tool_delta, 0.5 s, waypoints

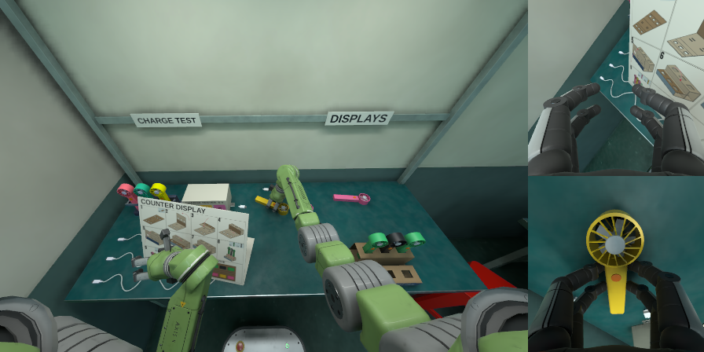R 50 754 549, -20 97 10, -45 0 -89, 26, tips 18 -21 147, 18 21 147, -18 21 147, -18 -21 147. L -343 564 201, -77 58 27, 60 53 60, 45, tips 18 30 147, 18 -31 147, -18 -31 147, -18 31 147. Base. Camera 774, 0 70 71, 100 0 0

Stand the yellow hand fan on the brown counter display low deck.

R500501473498495506482t500534481i500454471m500454471r500546470 L500500500500500500500t500500500i500500500m500500500r500500500 B500500500
